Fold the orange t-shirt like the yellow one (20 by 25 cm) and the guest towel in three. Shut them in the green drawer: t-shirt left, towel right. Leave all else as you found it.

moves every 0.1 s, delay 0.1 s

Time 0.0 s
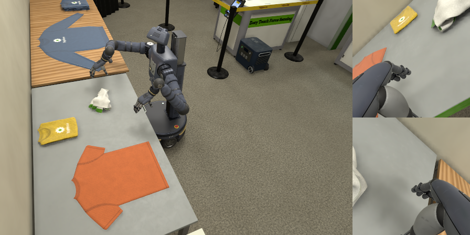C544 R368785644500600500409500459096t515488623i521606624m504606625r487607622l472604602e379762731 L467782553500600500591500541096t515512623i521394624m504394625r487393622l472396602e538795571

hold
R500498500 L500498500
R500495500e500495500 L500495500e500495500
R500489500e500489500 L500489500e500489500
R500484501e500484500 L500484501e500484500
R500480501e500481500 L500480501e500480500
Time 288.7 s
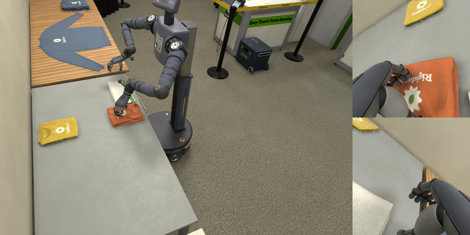C544 R397779656477597490412475460065t515507625i521587625m504587625r487587622l472589609e409720747 L426796559499600500559501580085t514503625i521404626m504404625r487408622l472408608e497723527

L509478510494505504500t501498500i500501500m500501500r500496500l500495498
L514482517492508507500t501497500i500502500e502498499
L518486523490509509500t500499500i500503500m500503500r500501500l500501500e500503501
L520492526490508510500t500498499i500503500m500503500l500502501e498510505
L520498527491508509500t500497500m500501500r500504500l500503501
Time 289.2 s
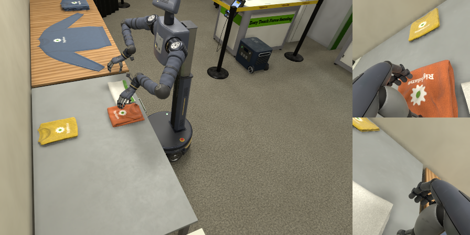C544 R397779656477597490412475460065t515507625i521587625m504587625r487587622l472589609e409720747 L432786566487598487567519571081t515501625i521406626m504405625r487406622l472406607e499722525

L520501528491508508500t500485501i500508501m500504500l500502501
L520502528492507509500t500496500i500504500m500505500r500504500l500504502
L520502529493507509500i500503499m500505500r500504500
L521503530493507509500t500502499i500501499m500505500r500504500l500505501
L521503530493507509500t500498500i500504500m500505500r500504500e503531518
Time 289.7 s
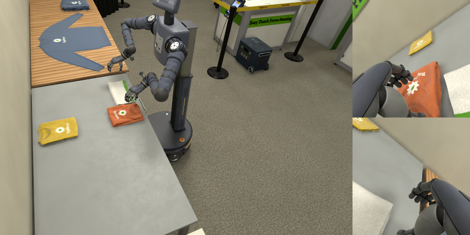C544 R397779656477597490412475460065t515507625i521587625m504587625r487587622l472589609e409720747 L442786580468592475571540558068t515494625i521412625m504411625r487412622l472410609e497732531

L521503530493507509500t500497500i500506500m500505500r500505500l500504500e513535520
L521504529494507509500t500497500m500504500l500503500e519534520
L521505528494506509500t500497500i500505500m500505500r500505500l500504500e521531520
L522508527494506509500t500497500m500505500r500504500l500503500e524529521
L522512528494507510500t500496500i500505500m500505500r500505500l500504500e528527522
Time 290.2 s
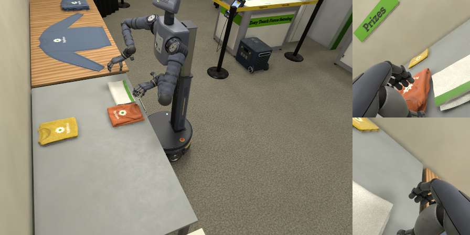C544 R397779656477597490412475460065t515507625i521587625m504587625r487587622l472589609e409720747 L452788596451582470569558543056t515490625i521420625m504419625r487419622l472417609e503749541

L522516527494507510500t500496500m500504500r500504500l500504500e530525522
L522518527495507510500t500496500i500505500m500505500r500505500l500504500e531522522
L519521525496506510500t500496500l500504500e530519522
L515523522496505509500t500495500i500504500m500504500r500504500l500504500e529516523
L511525518497503507500t500495500e527514523
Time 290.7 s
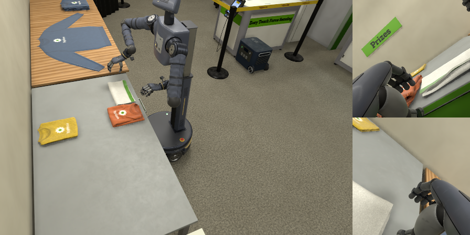C544 R397779656477597490412475460065t515507625i521587625m504587625r487587622l472589609e409720747 L463796610434568469561573529043t515484625i521426625m504426625r487426622l472424609e519761553

L508527514497501506500t500495500i500503500m500503500r500503500l500503500e524512523
L505530511498501505500i500501500m500501500e522511525
L503533509498501504500t500492498i500504499m500503499r500502500e520510525
L502532507499500503500t500497500i500501500m500501500e516509524
L502529505499500502500t500496499i500501500m500501500l500501500e511507522
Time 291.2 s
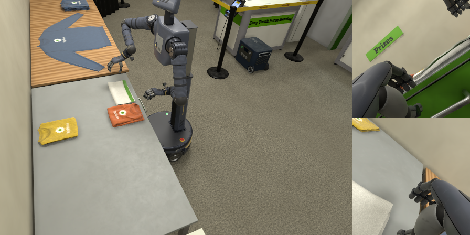C544 R397779656477597490412475460065t515507625i521587625m504587625r487587622l472589609e409720747 L466812616426559467554580524030t515476624i521431625m504430625r487430622l472427609e531768566

L501524503500500502500t500501501e505505517
L500518502500500501500
L500510501
hold
hold
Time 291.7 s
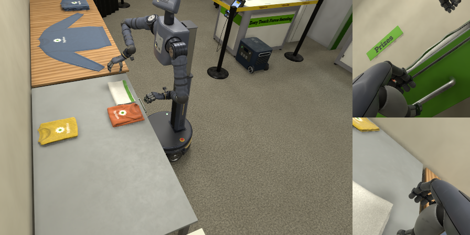C544 R397779656477597490412475460065t515507625i521587625m504587625r487587622l472589609e409720747 L466821618425557467552582524031t515476625i521431625m504431625r487430622l472428609e534771575

hold
L498502499
L495504498
L493506496
L492507495499499500500
L491508495
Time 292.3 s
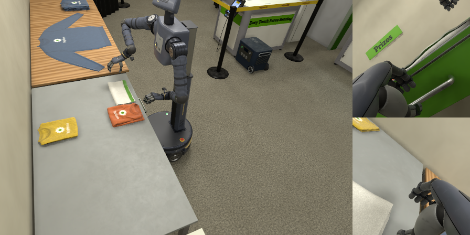C544 R397779656477597490412475460065t515507625i521587625m504587625r487587622l472589609e409720747 L464823617425558467552582524031t515476625i521431625m504431625r487430622l472428609e533771575

L491508496t500499499r500501500
L491508496
L491508496t500499500i500499500l500501500
L492507497t500495500i500501500m500501500
L494505498t500500501
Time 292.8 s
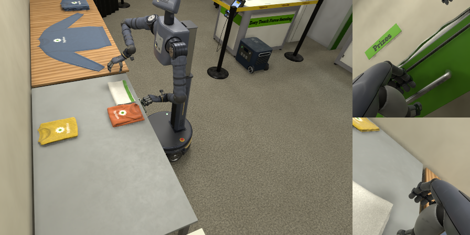C544 R397779656477597490412475460065t515507625i521587625m504587625r487587622l472589609e409720747 L459827614425557466552582523030t515475624i521431625m504431625r488431622l472428609e530772576

L497502499t500497499i500502500m500502500
Lt500502500i501500500m500501500
hold
Lm500499500
Lt500497500i500503500m500504500r500505500l500505500
Lt500495500m500505500
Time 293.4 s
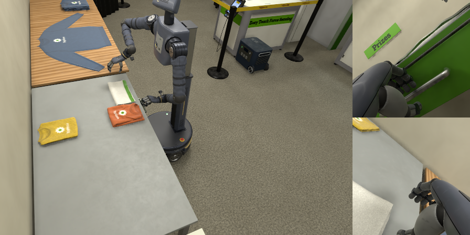C544 R397779656477597490412475460065t515507625i521587625m504587625r487587622l472589609e409720747 L458828614425557466552582523028t515474624i522431625m504432625r488431622l472429609e529772577

Li500504500m500505500r500506500l501506500
Lt500496500i500504500m500504500r500504500
Li500504500
Lt500499500i499500500m500501500l500501500
Lt500493498i499503499m500502499
Lt500498499i500501500m500501500
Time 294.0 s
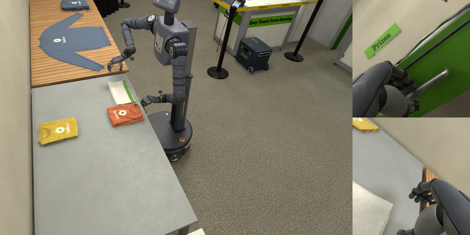C544 R397779656477597490412475460065t515507625i521587625m504587625r487587622l472589609e409720747 L458828614425557466552582523015t515468624i521438625m504439625r488439622l473436609e529772577

Lt500493498i500504499m500502499r500505500l500505500
Lt500504501i500502501m500504501r500506500
Li500502501r500506500l500506500
Lt500495499i500501500m500500499r500503499l500501500
Lt502481494i500507497m500503497r500503498
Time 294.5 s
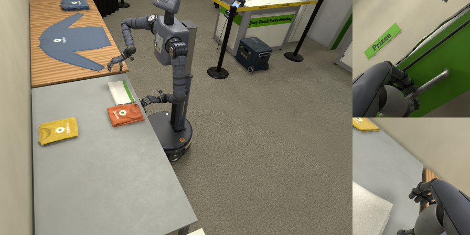C544 R397779656477597490412475460065t515507625i521587625m504587625r487587622l472589609e409720747 L458828614425557466552582523011t515467624i521441626m504442626r487442623l472442609e529772577

Lt503471487i499513494m501506496
Lt503472487i499513494m501508497r501507497
Lt503472487i499515494m500509496l500502500
hold
hold
hold
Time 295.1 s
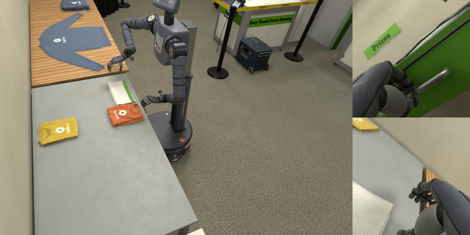C544 R397779656477597490412475460065t515507625i521587625m504587625r487587622l472589609e409720747 L458829614425557466552582523005t515462623i520443624m503442624r487442622l472443609e529772577

hold
B499500500
hold
B497500500
B496500500
B495500500
B495500500
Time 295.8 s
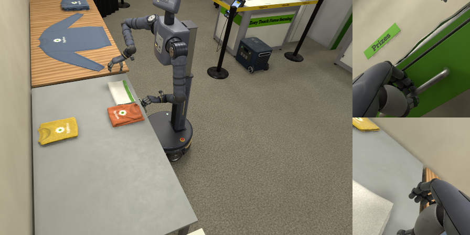C544 R398779656477597490412475460065t515507625i521587625m504587625r487587622l472589609e410720748 L458829614425557466553582523005t515462623i520443624m503442624r487442622l472443609e530772577

B494500500
B493500500
B492500500
B492500500
B491500500
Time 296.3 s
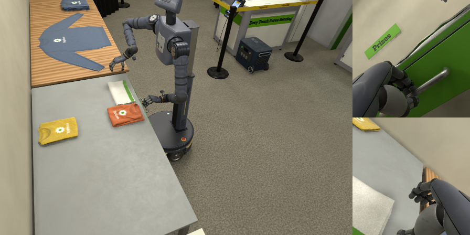C544 R401779658477597490412475460065t515507625i521587625m504587625r487587622l472589609e413720749 L461829615425557466553582523005t515462623i520443624m503442624r487442622l472443609e533772579

B490500500
B489500500
B488500500
B488500500
B487500500
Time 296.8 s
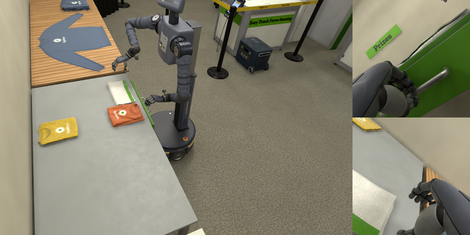C544 R406779660477597490412475460065t515507625i521587625m504587625r487587622l472589609e418720751 L466829618425557466552582523005t515462623i520443624m503442624r487442622l472443609e538772581

B487500500
B486500500
B485500499
B485500499
B485500500
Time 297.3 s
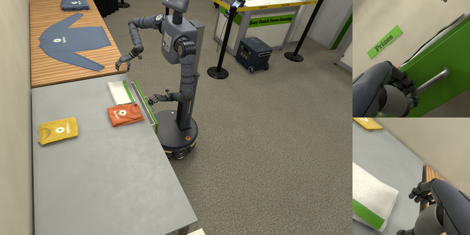C544 R412779663477597490412475460065t515507625i521587625m504587625r487587622l472589609e424720754 L472829620425557466552582523005t515462623i520443624m503442624r487442622l472443609e544772584

B484500500
B483500500
B483500500
B483500500
B483500500
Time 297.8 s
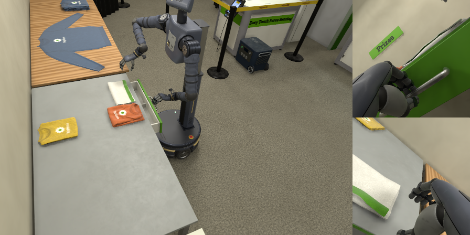C544 R420779667477597490412475460065t515507625i521587625m504587625r487587622l472589609e432720758 L481829624425557466552582523005t515462623i520443624m503442624r487442622l472443609e552772587

B483500500
B482500500
B482500500
Lt502472486m501508497r501506498 B482500500
B482500500
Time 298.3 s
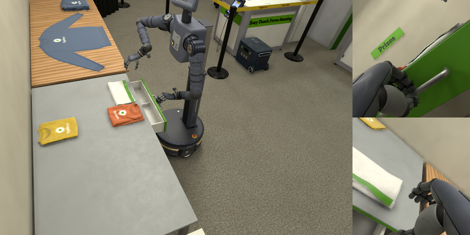C544 R429779671477597490412475460065t515507625i521587625m504587625r487587622l472589609e441720762 L489829628425557466552582523005t515462623i520443624m503442624r487442622l472443609e560772591

B482500500
B482500500
B483500500
B483500500
B483500500
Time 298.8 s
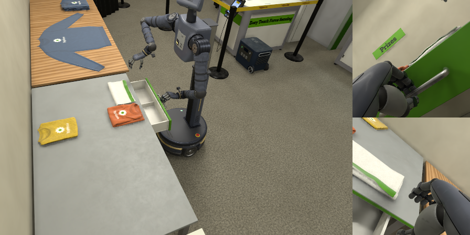C544 R437779675477597490412475460065t515507625i521587625m504587625r487587622l472589609e449720766 L498829632425557466552582523005t515462623i520442625m504442625r487442622l472443609e569772595

B482500500
B483500500
B484500500
B484500500
B484500500
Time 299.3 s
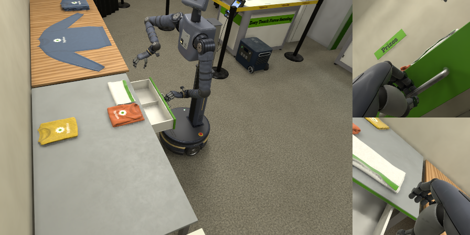C544 R446779679477597490412475460065t515507625i521587625m504587625r487587622l472589609e457720770 L506829636425557466552582523005t515462623i520442625m504442625r487442622l472443609e577772599

B485500500
B485500500
B485500500
B486500500
B487500499
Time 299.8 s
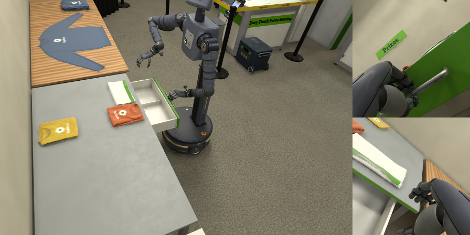C544 R453779682477597490412475460065t515507625i521587625m504587625r487587622l472589609e465720773 L514829639425557466552582523005t515462623i520442625m504442625r487442622l472443609e585772602

B488500499
B489500500
B489500500
B489500500
B490500500
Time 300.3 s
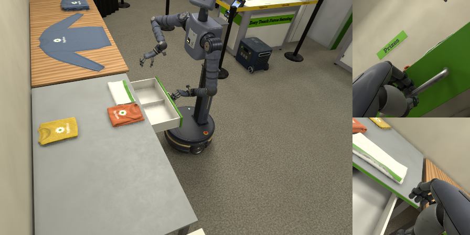C544 R459779685477597490412475460065t515507625i521587625m504587625r487587622l472589609e471720776 L519829642425557466552582523005t515462623i520442625m504442625r487442622l472443609e590772605

B491500500
B492500500
B493500500
B494500500
B495500500
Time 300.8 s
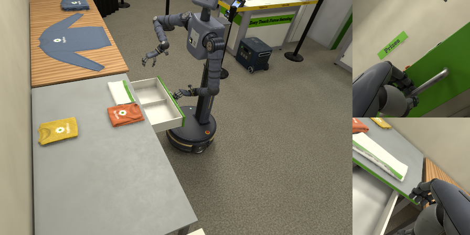C544 R463779687477597490412475460065t515507625i521587625m504587625r487587622l472589609e475720778 L524829644425557466552582523005t515462623i520442625m504442625r487442622l472443609e595772607

B495500500
B496500500
B497500500
hold
B499500500
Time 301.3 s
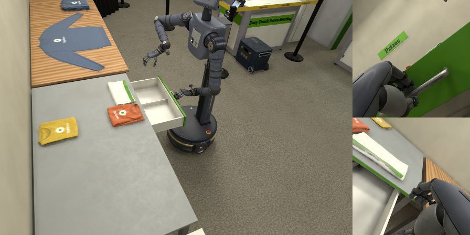C544 R465779688477597490412475460065t515507625i521587625m504587625r487587622l472589609e477720779 L526829645425557466552582523005t515462623i520442625m504442625r487442622l472443609e597772608

hold
hold
hold
L501500501500500500500
L503500501
L506499502
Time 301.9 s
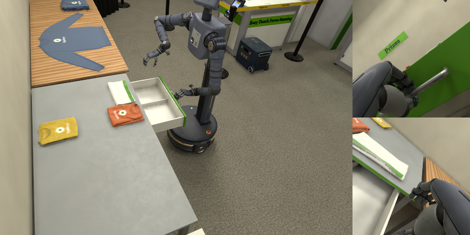C544 R465779688477597490412475460065t515507625i521587625m504587625r487587622l472589609e477720779 L526829645425557466553582523005t515462623i520442625m504442625r487442622l472443609e597772608

L507499503501500500500
L507499503
L507499503501500499500
L507499503
L507499503501500499500
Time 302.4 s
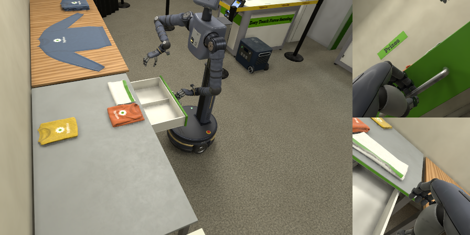C544 R465779688477597490412475460065t515507625i521587625m504587625r487587622l472589609e477720779 L529829646426558466554581523005t515462623i520442625m504442625r487442622l472443609e598772608

L507499503
L507499503501500499500
L507499503501499499500
L507499503502499499500
L507499503502500498500
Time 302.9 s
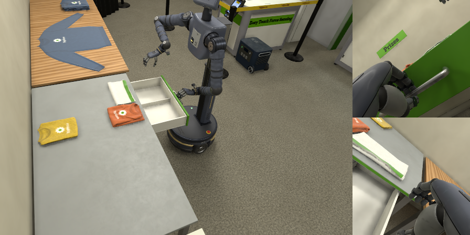C544 R465779688477597490412475460065t515507625i521587625m504587625r487587622l472589609e477720779 L532829647427560467555580524005t515462623i520442625m504442625r487442622l472443609e600772608

L506499503
L506499503501500499500
L506499503501499499500
L507499503501500498500
L507499503501500498500
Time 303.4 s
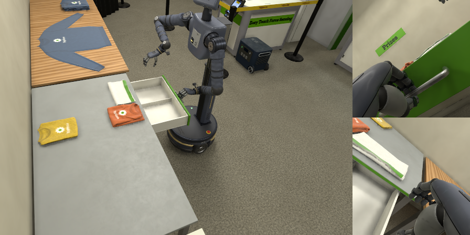C544 R465779688477597490412475460065t515507625i521587625m504587625r487587622l472589609e477720779 L534829649429562468557578525005t515462623i520442625m504442625r487442622l472443609e602772608

L507499503501500498500
L507499503502499498500
L507499503502500498500
L506499503501500497500
L506499503501500497500
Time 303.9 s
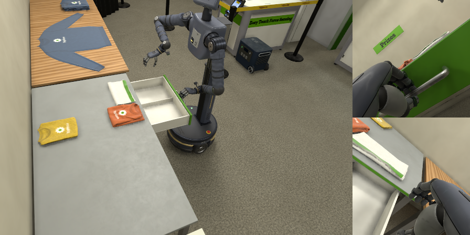C544 R465779688477597490412475460065t515507625i521587625m504587625r487587622l472589609e477720779 L537829650431565469560576526005t515462623i520442625m504442625r487442622l472443609e604771608

L506499503502499497500
L507499503502499497500
L507499503502500497500t504473487i501514494
L507498502502500497500
L506498502502500497500
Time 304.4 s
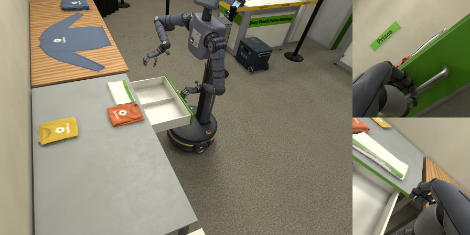C544 R465779688477597490412475460065t515507625i521587625m504587625r487587622l472589609e477720779 L540829651435570471564571528004t515462623i521443624m504443625r487442622l472443609e606770607

L506498503502500496500t503473487i499512495
L506498503502500496500
L507498503502500496500
L506498503502499496500
L506498503502499496500
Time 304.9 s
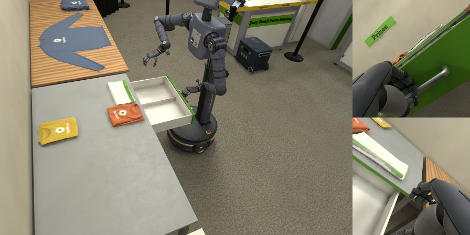C544 R465779688477597490412475460065t515507625i521587625m504587625r487587622l472589609e477720779 L543829652440575473569566530004t516462623i522443624m504443625r487442622l472443609e608769605

L506498503502500496500
L506498503503500496500
L506498503503500496500
L506498503502500496500
L506498503502500495500
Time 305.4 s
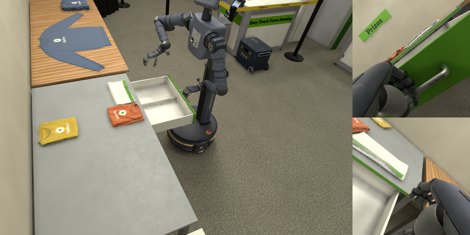C544 R465779688477597490412475460065t515507625i521587625m504587625r487587622l472589609e477720779 L545829654446581476574559532003t516461623i522443624m504443625r487442622l472443609e609768604

L506497503503499495500
hold
L501500500500500500500
L501499500499500503500r501507497
Lt502473487i498514494m501509496l501503499
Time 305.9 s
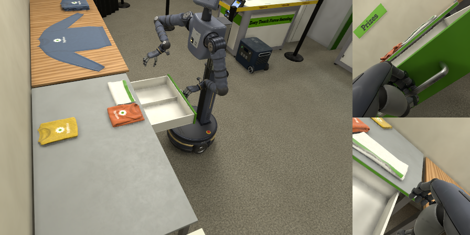C544 R465779688477597490412475460065t515507625i521587625m504587625r487587622l472589609e477720779 L546829654450584477577555534002t516460623i522443624m504443625r487442622l472443610e610768603

hold
hold
Li500514494
L501500500500500500500
hold
